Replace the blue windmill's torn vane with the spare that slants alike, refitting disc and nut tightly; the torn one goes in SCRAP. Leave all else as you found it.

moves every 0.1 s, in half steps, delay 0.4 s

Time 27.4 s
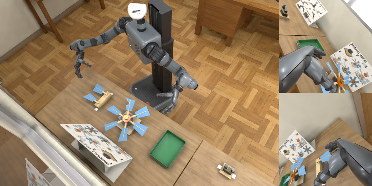C556 R364800503565530430425542449096t517487622i529606624m506607625r482607621e386825616 L505796422405527483474469591096t517513622i529394624m506393625r482393621e545838519

hold
R500496500 L500496500
R500488500e500488500 L500488500e500488500
R500478500e502476500 L500478500e498476502
R500468500e502466500 L500468500e498466502
R500460500e500460500 L500458500e500460500
R500450500e496454499 L500450500e504454497
R500448500e496454499 L500448502e507454495
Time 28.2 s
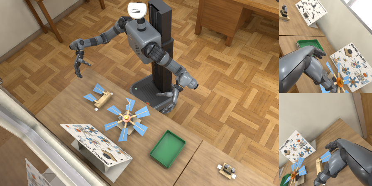C556 R364797503565530430425542449096t517487622i529606624m506607625r482607621e386822616 L505794422405527483474469591096t517513622i529394624m506393625r482393621e545835518

R500454502e498458500 L500454502e502458498
R500458502e500460500 L500460500e500460500
R500460500e500460500 L500460500e500460500
R500458498e500458500 L500458500e500460500
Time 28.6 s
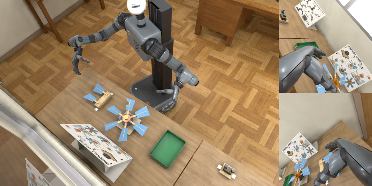C556 R364788503564530430425542449096t517487622i529606624m506607625r482607621e386815616 L505785422405527483474469591096t517513622i529394624m506393625r482393621e546828518

R500458500e500458500 L500458500e500458500
R500462500e502460500 L500462500e498460502
R500462500e502460500 L500460500e498460502
R500456500e500458500 L500456500e500458498
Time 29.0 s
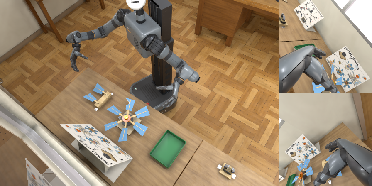C556 R364779503565530430425542449096t517487622i529606624m506607625r482607621e386806616 L505775422405527483474469591096t517513622i529394624m506393625r482393621e546819518

R500456500e500458500 L500458500e502458500
R502460500e500460502 L502460500e500460502
R502462500e500460502 L502460500e500460500
R500462500e500460500 L500462500e500460500
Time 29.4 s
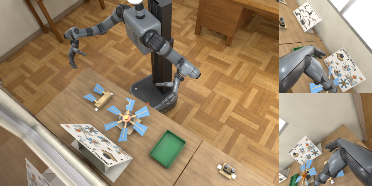C556 R364770503565530430425542449096t517487622i529606624m506607625r482607621e386797616 L505766422405527483474469591096t517513622i529394624m506393625r482393621e546810518

R500460500e500462500 L498462500e498462502
R500460500e502462500 L500462500e498462502
R500466500e504462501 L500464500e496462503
R500476500e506468503 L500474500e493466507
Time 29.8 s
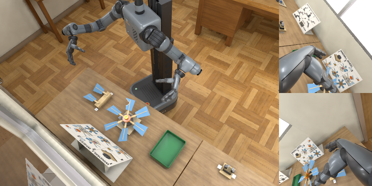C556 R364760503564530430425542449096t517487622i529606624m506607625r482607621e386785616 L505756422405527483474469591096t517513622i529394624m506393625r482393621e546798518

R500486500e504482502 L500486500e495482505
hold
hold
hold
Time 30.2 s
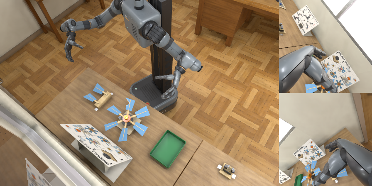C556 R364753503565530430425542449096t517487622i529606624m506607625r482607621e386779616 L505749422405527483474469591096t517513622i529394624m506393625r482393621e546792518

hold
R500498502
B500500501
B500500506
